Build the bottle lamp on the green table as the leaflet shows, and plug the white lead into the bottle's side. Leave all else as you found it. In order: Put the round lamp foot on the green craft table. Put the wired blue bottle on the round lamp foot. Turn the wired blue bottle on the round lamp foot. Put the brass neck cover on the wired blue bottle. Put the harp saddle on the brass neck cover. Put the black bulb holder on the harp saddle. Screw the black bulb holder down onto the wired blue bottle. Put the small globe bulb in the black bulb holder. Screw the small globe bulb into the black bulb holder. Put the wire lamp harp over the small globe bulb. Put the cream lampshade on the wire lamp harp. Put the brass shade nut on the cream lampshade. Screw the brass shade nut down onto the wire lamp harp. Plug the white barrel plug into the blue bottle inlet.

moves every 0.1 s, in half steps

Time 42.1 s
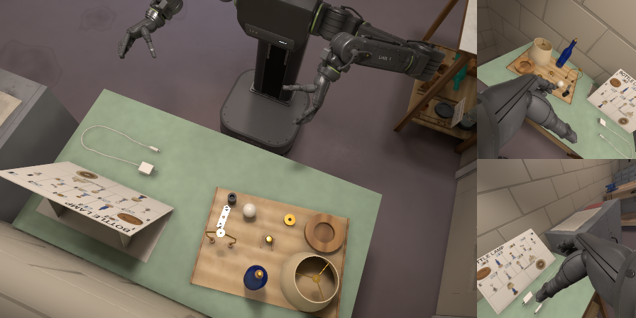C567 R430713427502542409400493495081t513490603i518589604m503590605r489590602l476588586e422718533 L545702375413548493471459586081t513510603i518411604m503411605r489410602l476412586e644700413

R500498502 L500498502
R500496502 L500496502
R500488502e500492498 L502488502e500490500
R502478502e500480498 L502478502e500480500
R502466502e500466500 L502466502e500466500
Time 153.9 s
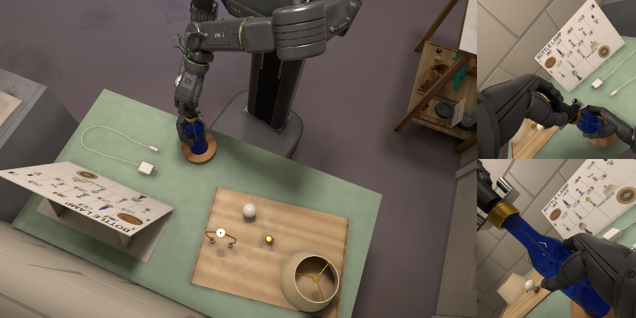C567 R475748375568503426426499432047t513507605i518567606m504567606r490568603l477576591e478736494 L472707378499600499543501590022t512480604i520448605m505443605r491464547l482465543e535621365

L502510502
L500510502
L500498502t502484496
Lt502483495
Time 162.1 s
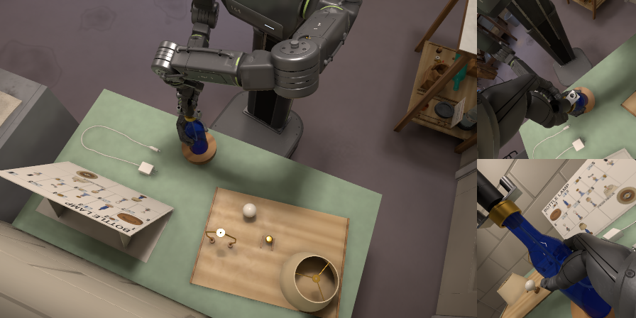C567 R475748375567503426426499432046t514507605i518566606m504566606r490568602l477576591e478736494 L472708378482591462457458420027t513480604i520442605m504439605r492465548l482465543e535637357

L508498497502632498500e481454532
L506498497502612498500t500487497i499507499m501506499r500499499e488468523
L504498497500574500500t500496500i500502500m500502500r500499500
L502500500498540500500t500501500i500499500m500499500r500501500
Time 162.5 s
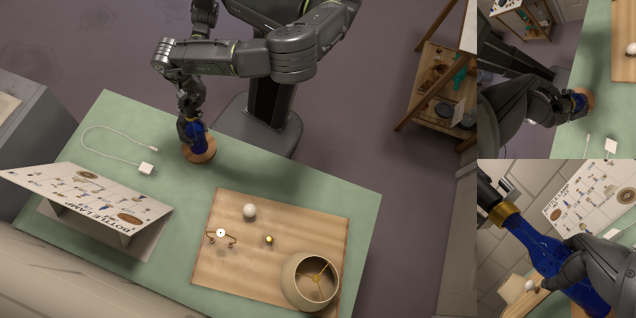C567 R475748375567503426426499432047t513507605i518566606m504566606r490568602l477576591e478736494 L473707378465591479419460457028t513481605i520441605m504439605r492464547l482465543e533631360

Lt500501500r500501500
L500500502t499502500i500498500m500497500
L500498502500502500500t499502500i500498500m500497500
Lt499505500i500494500m500495500r500500501l500500501
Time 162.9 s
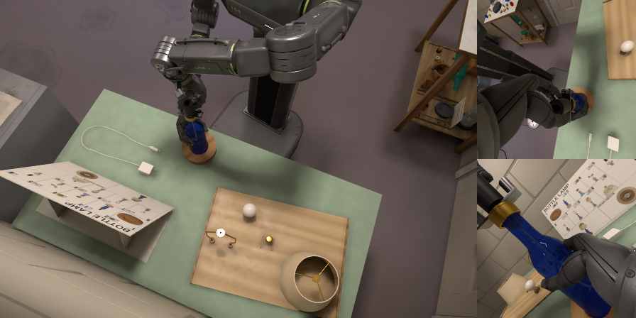C567 R475748375568503426426499432047t513507605i518566606m504566606r490568602l477576591e478736494 L473708378465591480418459460034t513484605i520439605m504436605r492465547l482465543e532631361

Lt499505500i499493500m500497500
Li500496500m501499500r500501505l500502504
L500500502500492500500t500501500l500501503
L501500504498462502500l501502503
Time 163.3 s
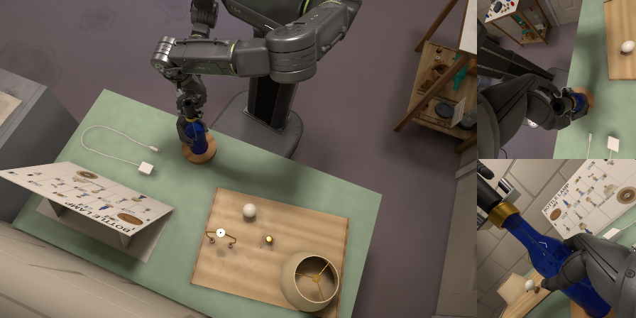C567 R475748375568503426426499432047t513507605i518566606m503566606r490568602l477576591e478736494 L472708378465591479419459458041t513488605i520434605m505434605r492466552l482466547e532631361

L499500504498426502500l501501503e499490506
L497498507496392503500r499500503
L495498505496370501500r500500502
L495498505498358500500r500500502l500500501e509502492
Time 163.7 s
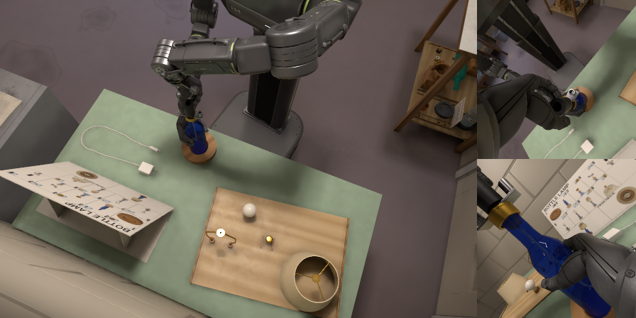C567 R475748375568503426426499432047t513507605i518566606m503566606r490568602l477576591e478736494 L472707378483590461457457420041t513487605i520434605m505434605r492466554l482467549e533629362

L494500503498354502500e518518478
L494500501498352502500r500500501l500500501e522518478
L494500499496352503500e521510484
L494498499496352503500e520502488
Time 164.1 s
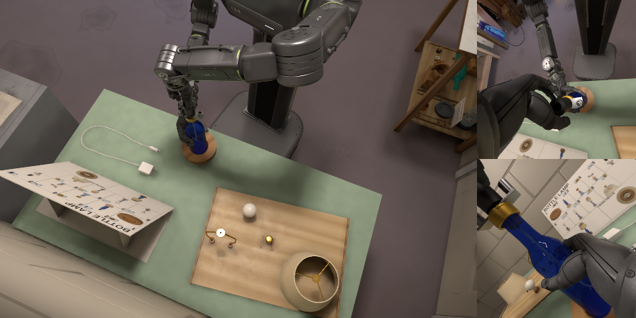C567 R475748375568503426426499432047t513507605i518566606m503566606r490568602l477576591e478736494 L472708377518590459532455416041t513487605i520434605m505434605r492466555l482468550e535631359

L494498499496352503500e520500488
L495498497498350502500e519498491
L497500496498350502500e517498493
L499500494496350503500e514492497
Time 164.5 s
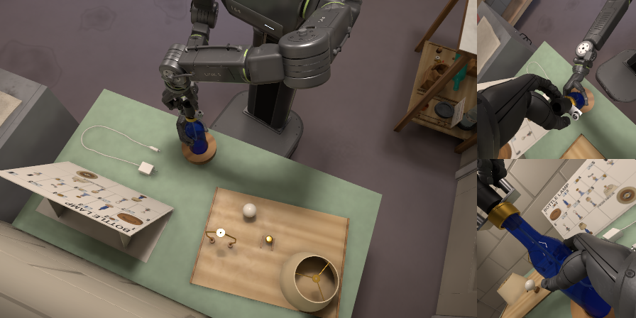C567 R475748375568503426426499432047t513507605i518566606m503566606r490568602l477576591e478736494 L472708378543589485584455470041t513487605i520434605m505434605r492466555l482468550e539630357

L499498494496352503500e510492498
L499498494496352503500e506494499
L501498496496352503500e502494502
L503498495496350503500e500502500
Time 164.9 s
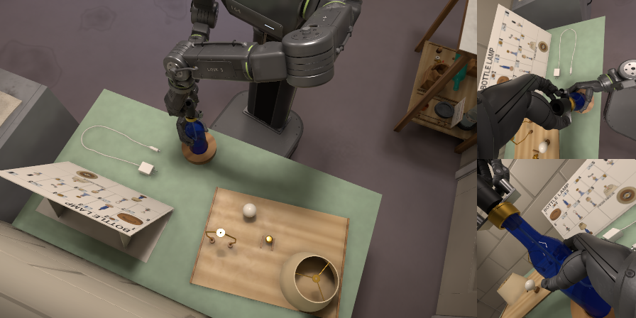C567 R475748375568503426426499432047t513507605i518566606m503566606r490568602l477576591e478736494 L472708378540590520578456544041t513487605i520434605m505434605r492466555l482468550e540629357

L505498495494350503500
L507500495494350503500
L508500497494350503500
L510500500496352503500e476474527
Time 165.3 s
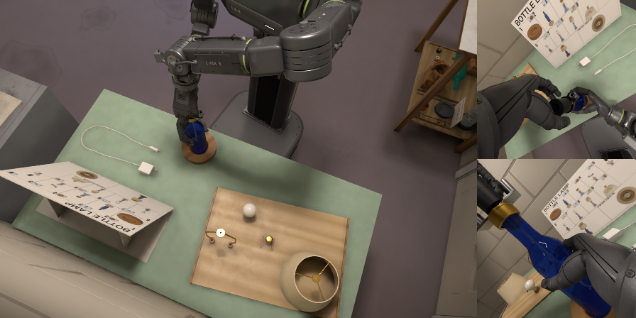C567 R475748375568503426426499432047t513507605i518566606m503566606r490568602l477576591e478736494 L472708377511591541518458589041t513487605i520434605m505434605r492466555l482468550e539627359

L509498503496354501500t500496500i500503500m500503500e475474529
L509498503496366501500t500495500i500505500m500505500e474478527
Rt497530496i500484497l499500500 L507498503496388501500t500495500i500505500e478486522
L504500501498428500500t500495500i500505500m500499500
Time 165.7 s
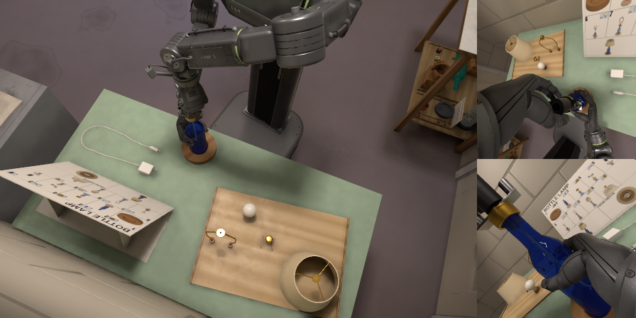C567 R475748375568503426426499432047t512507605i518566605m503566606r490568602l477576591e478736494 L472708378481592535454460579032t513483605i520439605m505438605r492466555l482468550e535623363

Lt500495500i500505500m500498500
Lt500495500i499501500
L502498500500506500500t500497499i499502499m500503500
L500498500500536500500t501491498i499506499m500506499r500500498l500500498
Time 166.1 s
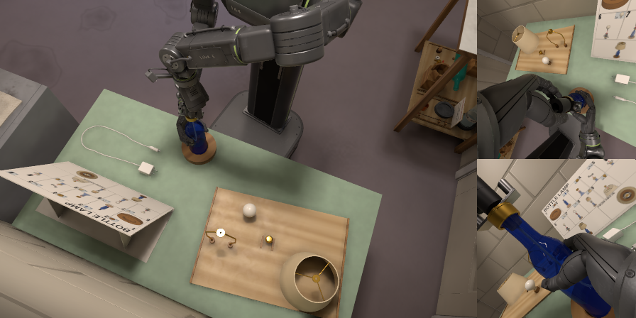C567 R475748375568503426426499432047t512507605i518566605m503566606r490568602l477577591e478736494 L472708377478592534448460576030t512480605i520439605m505436605r492466555l482468550e534623364

L498498500502570500500t502485496i499510498m500509498
L496498501502604500500t501487496i499509498m500506498r500500497l501500498e517514481
L494500501504628499500t500487497i499509498m500507498l501499498
L494500503504640499500r500500498e520522476
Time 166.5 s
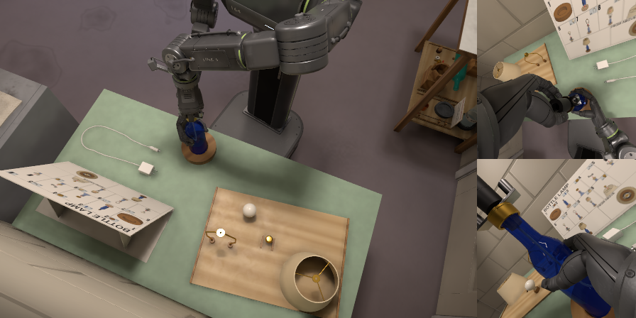C567 R475748375568503426426499432047t512507605i518566605m503566606r490568602l477577591e478736494 L472708377498591541490459591027t514479604i520440605m505438605r492466553l483467548e536625361

L494498503504646499500r500500498l500500498
L493498505504648499500r500500498l500500498
L495498505504648499500e519538472
Rt499529496 L497500507504648499500r500500498l500500498
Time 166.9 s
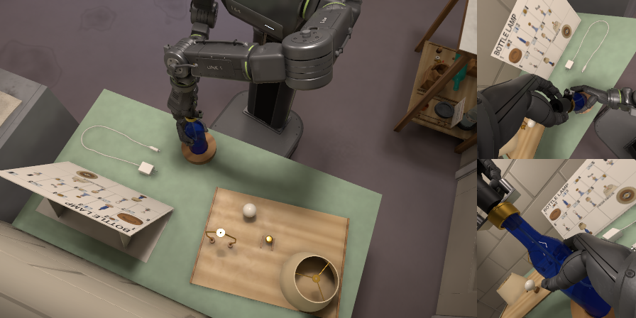C567 R475748375567503426426500432047t513507605i518567605m503566606r490568602l477577591e478736494 L472708378534590527567457561027t513479604i520441605m505438605r492466550l482467545e540630357

L497500509504650499500
L499498508504650499500e505544481
L501500508504650499500t499487497r499499498l500499499e501546484
L503500508504648499500e496542489
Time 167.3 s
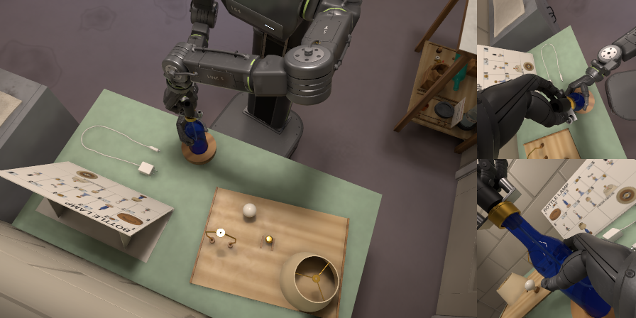C567 R475748375567503426426500432046t513508605i518567605m503566606r490568602l477577591e478736494 L472708378544590498590456498027t513479604i520441605m505438605r492466549l482467544e541637353

L504500509504648499500
L505500507504650497500e485536497
L507500507504650497500t500486496r500499499l500499499e479512506
L507500505502650498500e476496513
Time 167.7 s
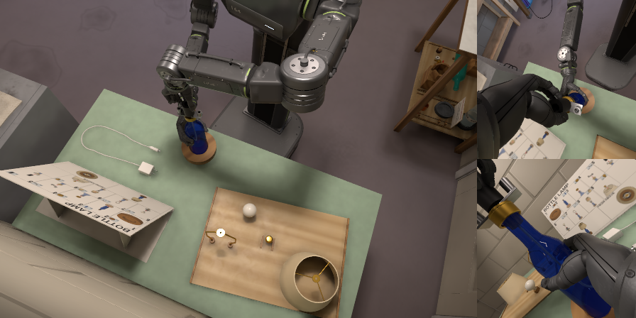C567 R475748375568503426426500432046t513508605i518567605m504566606r490568602l477576591e478736494 L472708378525590464549456425027t513479604i520441605m505438605r491465547l482465543e540643352

L509500504502650498500t500484495i499509498m500508498e475484517
L509500503502650498500t500482495i498510498m500509498r500499500e473472521
L508500501504648497500t500481495e474458527
L508500499504648497500e474448533
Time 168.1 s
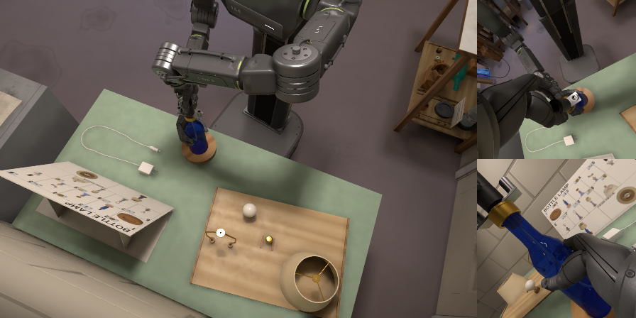C567 R475748375568503426426499432046t513508605i518566605m504567606r490569602l477576591e478736494 L473708378491591459475458413027t513479604i520441605m505438605r491464547l482465543e536639355

L508500497502646498500e477450533
L506500497502634500500e481454530
L504500497502614500500t500487496i499507498m500506498e488466523
L504500497500576500500t500496499i500502499m500502499
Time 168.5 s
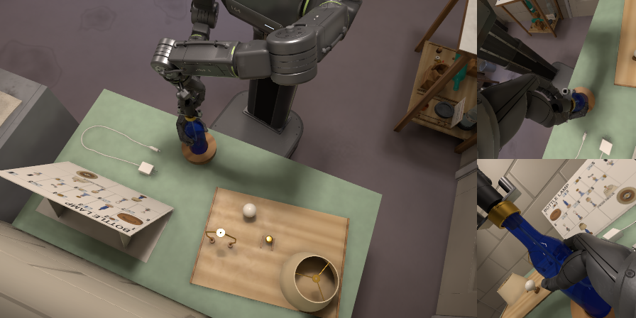C567 R475748375568503426426499432046t513508605i518566605m504567606r490569602l477577591e478736494 L473708378467591477423459451027t513480604i520441605m505438605r491464547l482465543e533632360

Lt500501500i500499500m500499500
Rt498529496m501489496r500493499l501500500 Lt500501500i500499500m500498500
Lt499502500i500498500m500497500
Lt499502500i500498500m500497500
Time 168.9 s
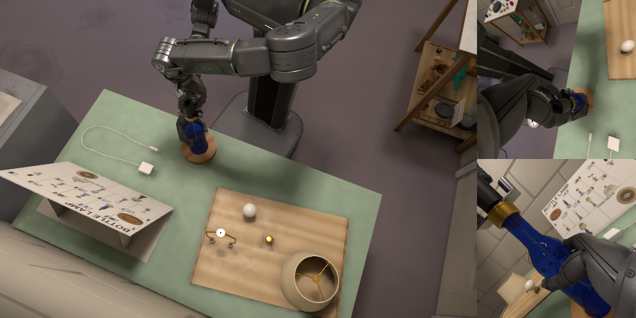C567 R475748375568503426426499432046t513508605i518566605m504567605r490569602l477577591e478736494 L473708378464591480418459460032t513482604i520439605m505436605r491464547l482465543e533630361

L500498502t499506500i500494500m500495500r500500501l500500501
Li499494500m500497500r500502503l500501503
Li500496500m500500501r500502505
L500500502500480500500i500499500r500501503l501502504
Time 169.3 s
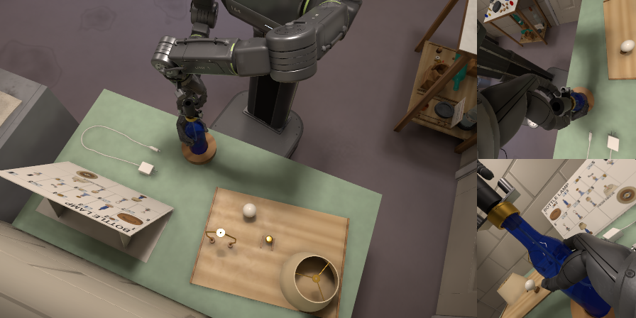C567 R475748375568503426426499432046t512508605i518566605m504567605r490569602l478577591e478736494 L473708378464591480418459460041t513487605i520433605m505433605r492466551l481466545e532630361

L499500504498446500500m500501500r500500502l500500503
L499500504498408500500r500500502e499492504
L497498507498380500500l500500501
Rt500529496m500489497l499500500 L495498507498362502500r500500502l500500501
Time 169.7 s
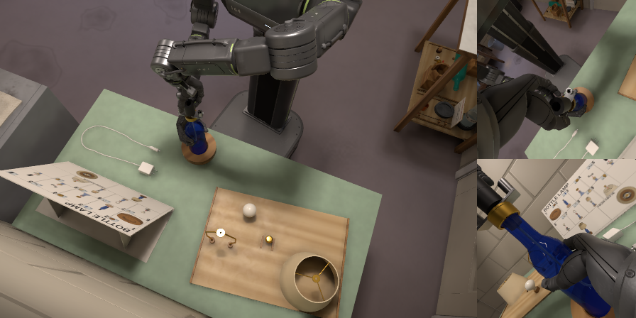C567 R475748375568503426426500432046t512508605i518566605m504567605r490569602l478577591e478736494 L472708378479591464449458425041t513488605i520433605m505434605r492466553l481466548e532629361

L493498505496356503500r500500502e514510487
L492498503496352503500l500500501e520520478
L494500501498352502500e522524476
L494500499498352502500r500500501l501501501e521508484
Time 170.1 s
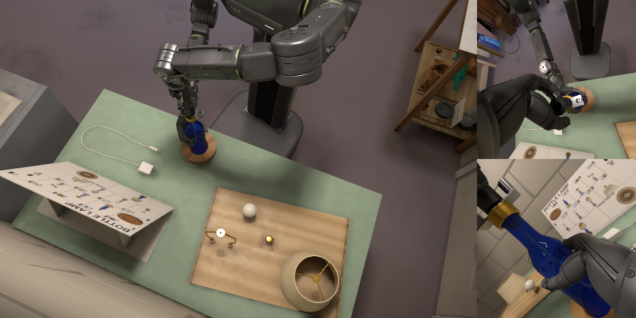C567 R475748375568503426426499432046t513508605i518566605m504567605r490569602l477577591e478736494 L472708378509590457513456411041t513488605i520433605m505434605r492466555l481466549e535631359

L496500499498352502500l501501501e521498490
L495498497496350503500e519494492
L495498497496350503500e519496492
L497498496496352503500e515498493
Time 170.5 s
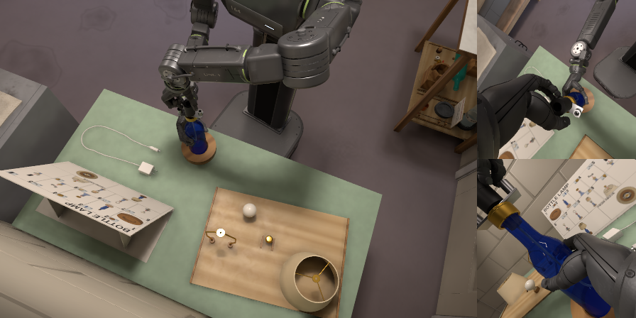C567 R475748375568503426426499432046t513508605i518566605m504567605r490569602l477577591e478736494 L472708378540589480580455461041t513488605i520433605m505434605r492466555l482467550e538630358

L499498494498352502500e511496496
L501498494498350502500e508490501
L503500493496350503500e504494501
L503500495496350503500e502504498
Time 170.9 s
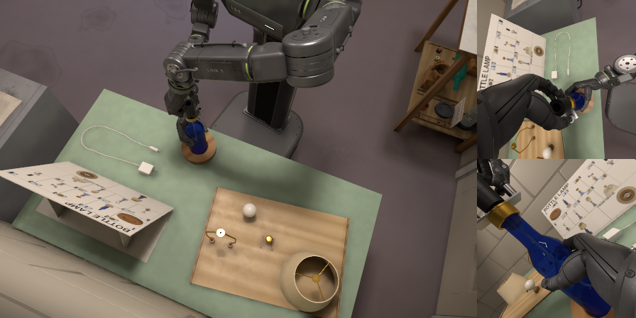C567 R475748375568503426426499432046t513508605i518567605m504567605r490569602l477577591e478736494 L472708378542590516582456536041t513488605i520434605m505434605r492466555l482467550e540629357

L505498495496352503500
L505498495496352503500
L508498497494350501500
L508500499494350501500
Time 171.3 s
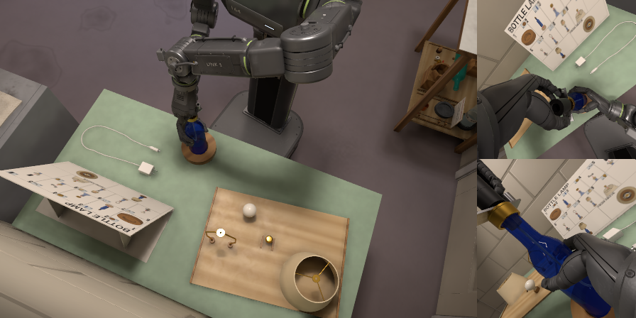C567 R475748375568503426426499432046t513508605i518566605m504567605r490569602l477577591e478736494 L472708377515591540527458586041t513488605i520434605m505434605r492466555l482467550e539628359

L508500501496350501500t500499500i500501500e474478527
L508500501496360501500t500495500i500505500m500505500
L509498503496374501500
L507498503496408501500t500495500i500505500
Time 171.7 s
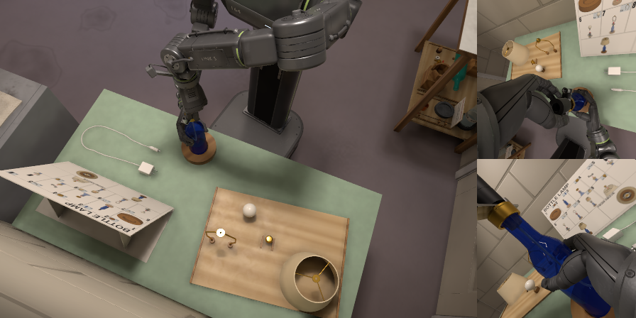C567 R475748375568503426426499432046t513508605i518566605m504567605r490569602l477577591e478736494 L472708377483591537458459581033t513484605i520438605m505438605r492466555l482467550e535624363

L505498503498448500500t500496500i500505500m500505500
Lt500496500i500505500
Rt501529496 Lt500499500i500501500m501500500
L500500500500520500500t501491498i499503499m500503499r500500499l500500499
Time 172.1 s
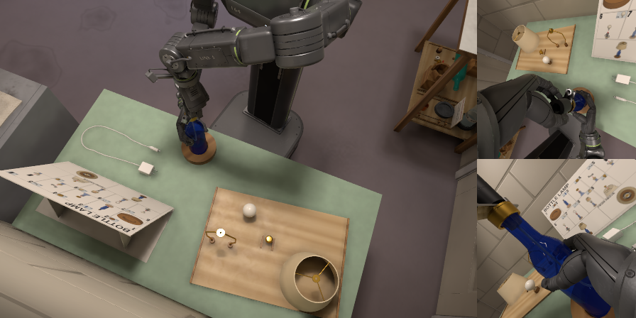C567 R475748375568503426426499432046t513508605i518566605m504567605r490569602l477577591e478736494 L473708377478592534447460575031t512483605i520440606m505439605r492466555l482467550e534624363

L498500500502552500500t502483495i499506498m500507497r500500497l500500498e507504493
L496500501502588500500t502481495i499509498m499509497l501500498
L494498501502618500500t500486496i499508498m500508497l501500498
L494498501504636499500t500485496i499509498m500509497r500500498l501499498e522522476
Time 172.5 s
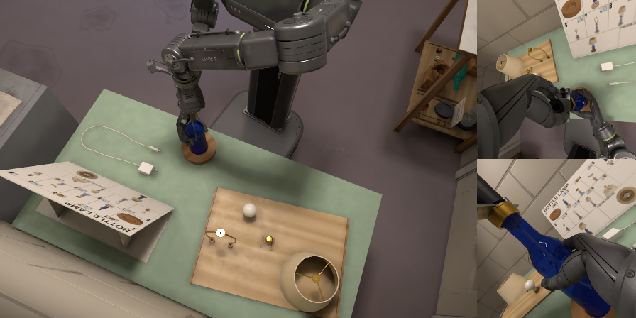C567 R475748375568503426426499432046t513508605i518567605m504567605r490569602l477577591e478736494 L472708378498591541489459591028t514480604i520440605m505438605r492466552l483467548e536625362

L492498503504644499500t500484496m500510497r500500498
L494500503504648499500r500500498l500500498
L495500505504648499500r500500498l500500498e521534472
L497500507504648499500
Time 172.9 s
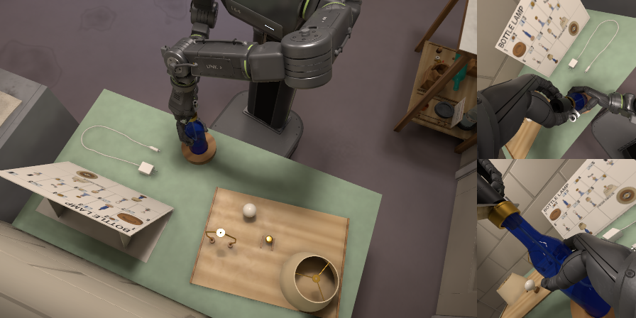C567 R475748375567503426426499432046t514508605i518567605m504567605r490569602l477577591e478736494 L472708378531590530560457568027t514480604i520441605m505439605r492466550l482467545e540630357

L497498509504648499500r500500498l500500498
L499500508504650499500t499487497i499507499m500508498r500499498l500499498e508544478
L499500508504650499500t499489497i499506499e503548481
L502500510504650497500t499490498m500507498e497546486
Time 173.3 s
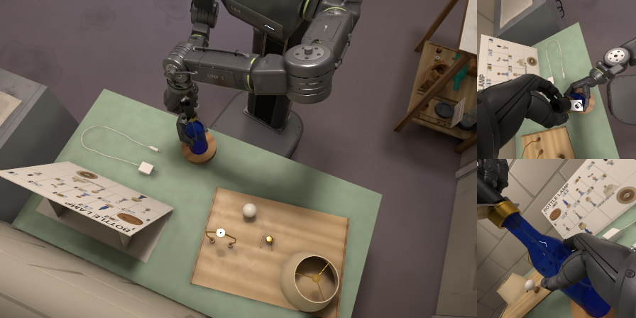C567 R475748375567503426426499432046t514508605i518567605m504567605r490569602l477577591e478736494 L472708378544590498590456499028t513480604i520440605m505439605r492465548l482466543e541637354

L504500509504648497500r500499499l500499499e492546489
L506500509504648497500e490546492
L507500507504650497500e482524501
Rt499529496m499489497l501500500 L509500506504650497500e479498510
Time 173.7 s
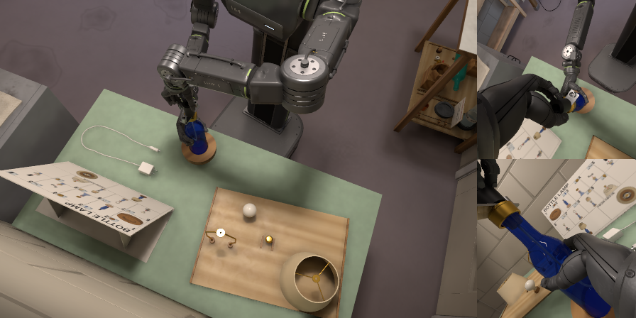C567 R475748375568503426426499432046t514508605i518567605m504567605r490569602l477577591e478736494 L472708378529590466557456431028t513481604i520441605m505439605r492464547l482465542e540643352

L509498504504650497500t499489497r499499500e476490514
L509498504504650497500t499487497e475478519
L508500501504650497500t498488497e474468523
L508500499502650498500t499488497e473454529
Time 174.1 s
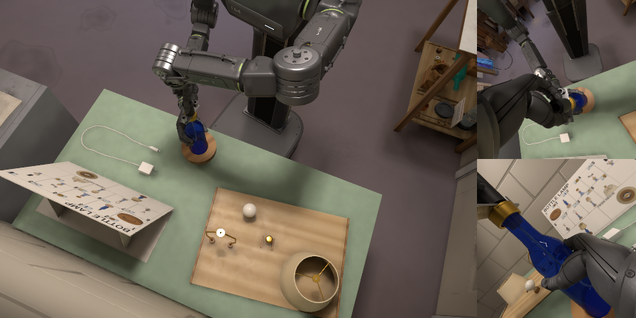C567 R475748375568503426426499432046t513508605i518567605m503567605r490569602l478577591e478736494 L472708378495590457484457411028t513481604i520441605m505439605r491464547l482465542e536640355

L508500499502648500500e476446533
L508500497502640500500t499486497i499507499m500508498e479450532
L506500497502626498500t500484496i499507498e485460527
L504498497502594498500t500492498i500503499m500504499
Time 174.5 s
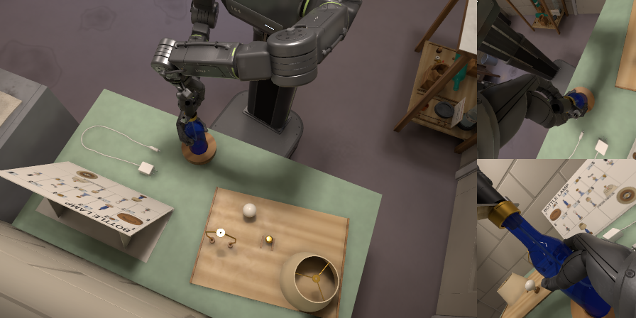C567 R475748375568503426426499432046t513508605i518567605m503567605r490569602l478577591e478736494 L473708378468591474426459447028t513481604i520441605m505439605r491464547l482465542e533632360

L502500500500556498500t500501500i500499500m501500500
L502498500500526500500m500499500
Lt500502500i500498500m500498500
Lt499502500i500498500m500497500
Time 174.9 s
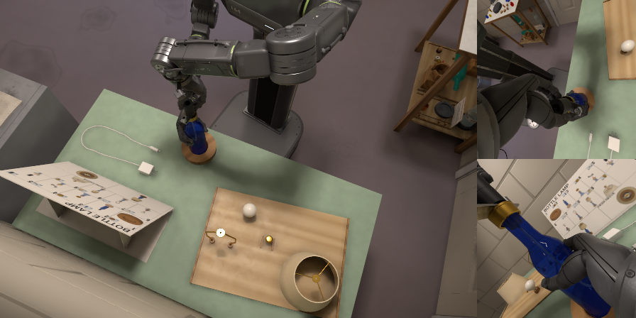C567 R475748375568503426426499432046t513508605i518567605m503567605r490569602l478578591e478736494 L473708378464591481418460460032t513483604i520439605m505437605r491464547l482465542e533631360

Lt499503500i500497500m500496500
Rm501489497l499500500 L500500502t499504500i500496500
Lt500503500i500497500m500499500
Lt500502500i500498500r500500502l500501501
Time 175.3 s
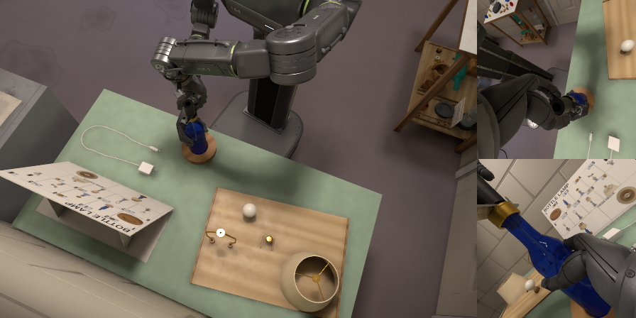C567 R475748375568503426426499432046t513508605i518567605m504567605r490569602l477577591e478736494 L472708378464591480418459460039t513486604i520435605m505434605r491464547l482465542e533632360

Lr500500503l500502504
L500498502498478500500e497494505
L501498504498444500500
L499498506498408500500r500501501e497486509
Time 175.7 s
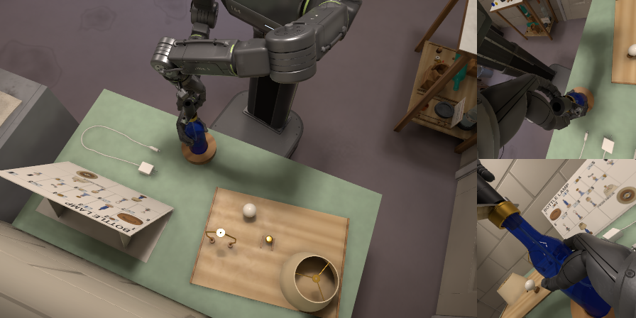C567 R475748375568503426426499432046t513508605i518567605m504567605r490569602l477577591e478736494 L472708378468591474426459447040t513487604i520435605m505435605r491464550l482467546e532631361

L497500507498380502500m500499500r500500502l501500501
L495500505496364503500r500502503
L494500503496356503500l501500501e514510485
L494498503498352502500r500501503l500500501e520520478
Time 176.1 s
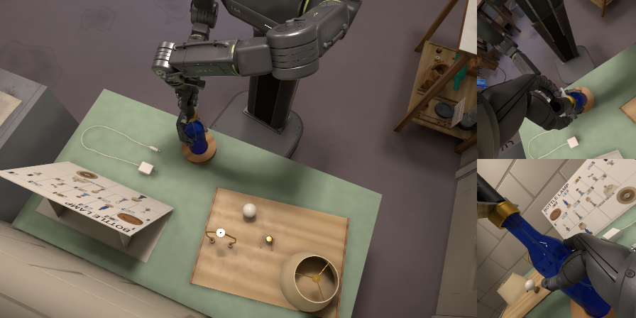C567 R475748375568503426426499432046t513508605i518567605m504567605r490569602l477577591e478736494 L472708378495590457484456411040t513487604i520435605m505434605r491466553l482467547e533629361

L494498501498350502500i500499500r500501502l500500501e524522475
L494500499498350502500l500500501e521508484
L494500499498352502500l500500501e519500491
L496500499498352502500l500500501e519496492
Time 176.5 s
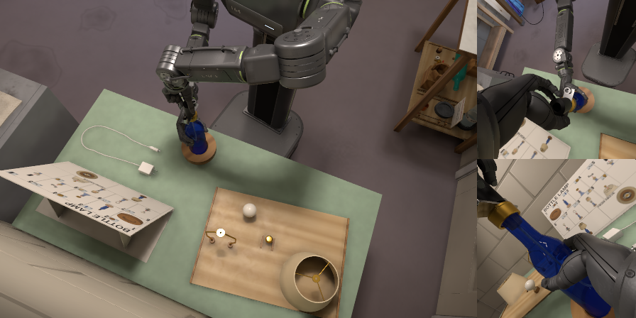C567 R475748375568503426426499432046t513508605i518567605m504567605r490569602l477577591e478736494 L472708378529589466557455431040t513487604i520434605m505434605r491466555l482467548e537631358

L495498497496352503500l500500501e519496492
L497498496496352503500l501500501e517496493
L499498494496350503500e511496496
L501498494496350503500e508490501
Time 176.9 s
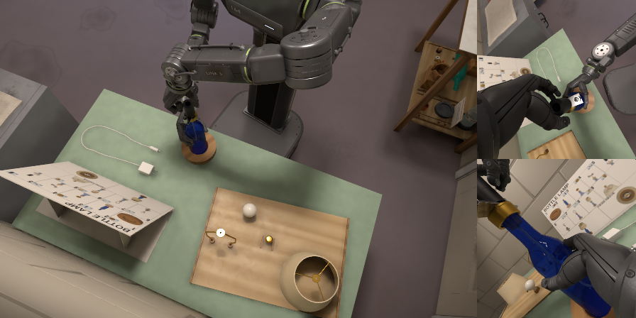C567 R475748375568503426426499432046t513508605i518567605m504567605r490569602l477577591e478736494 L472708378545589498589455498040t513487604i520434605m505434605r491466555l482467549e539630357

L501498494496350503500l500500501e504496499
L503498493496350503500e500496502
L505498495496350503500e496498503
L507500495496352503500
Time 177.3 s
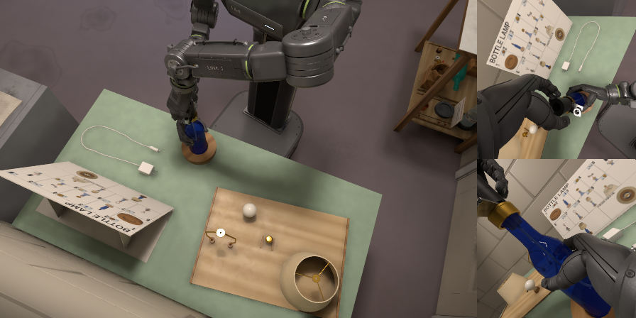C567 R475748375568503426426499432046t513508605i518567605m504567605r490569602l477577591e478736494 L472708378531590531560457567040t513487604i520434605m505434605r491466555l482467550e540629357

L508500497496352503500
L508500499496352501500
L508498501496350501500e474476527
L509498503496360501500t500495500i500505500m500504500e472478527
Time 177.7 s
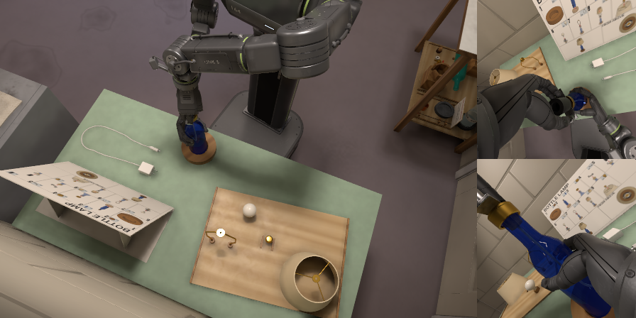C567 R475748375568503426426499432046t513508605i518567605m504567605r490569602l477577591e478736494 L472708377497591542489458590040t513487604i520434605m505434605r491466555l482467550e537627360

L509498503496374501500e476480525
L507498503496406501500i500505500m500504500
Lt500496500i500505500m500504500
Lt500496500i500505500m500504500
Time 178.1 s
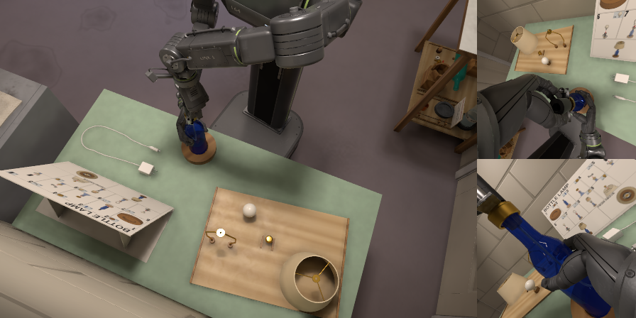C567 R475748375568503426426499432046t513508605i518567605m504567605r490569602l477577591e478736494 L472708377478592534447460575031t512482605i520440605m505439605r491466555l482467550e534624363

L502500502500496500500t500501500i500499500m500502500
L500500502500520500500t501493498i499503499m500502499l500500499
L498500500502552500500t502485496i499506498m500505498r500500498l500500498
L496500501502588500500t502483496i499508498m500507498l501500498
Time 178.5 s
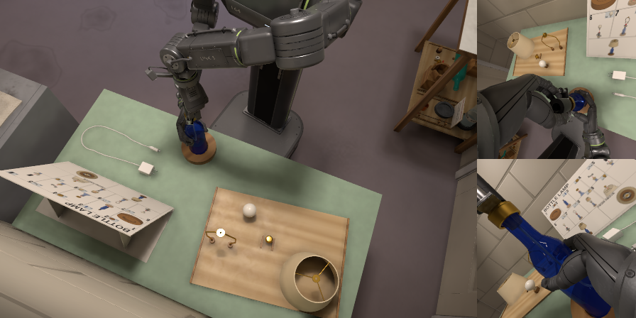C567 R475748375568503426426499432046t513508605i518567605m504567605r490569602l477577591e478736494 L472708377484591537459460582028t514480604i520440605m505439605r491467554l482467549e535624363

L496500499502618500500t500485497r500500497l501500498e520518478
L494500501504636499500t500484496i499509498m500509497l501499498
L492500503504644499500r500500498e526526473
L493500505504648499500t500483495m500510497r500500498l500500498e522530474
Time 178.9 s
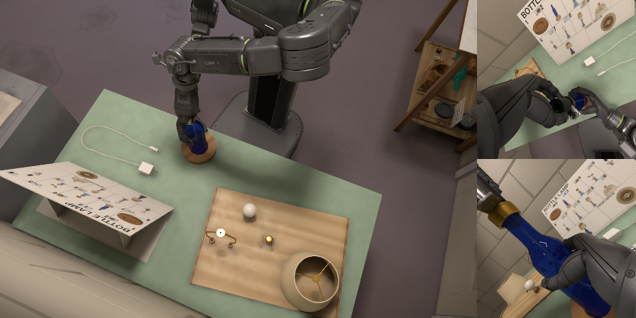C567 R475748375568503426426499432046t513508605i518567605m504567605r490569602l477577591e478736494 L472708378515591539527458587028t514480604i520440605m504439605r491466552l482466547e538628359

L495500505504648499500r500500498l500500498e520534474
L497500507504648499500r500500498
L497500507504648499500
L499500508504650499500t499483495r500499498l500499498e508546478
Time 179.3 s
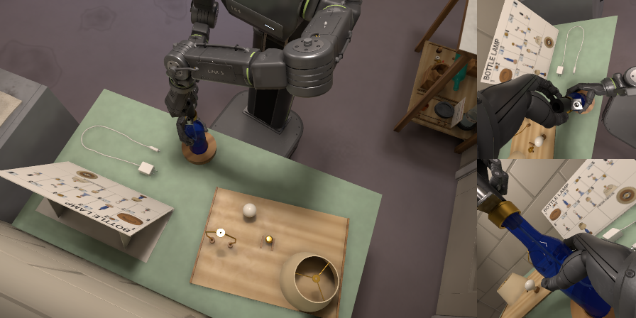C567 R475748375568503426426499432046t513508605i518567605m504567605r490569602l477577591e478736494 L472708378541590516582456537027t514480604i520440605m504439605r492467549l482466545e541634355

L499500508504650499500e503544483
L502500510504650497500e497544486
L504500509504648497500e492546489
L506500509504648497500r500499499l500499499e490546492
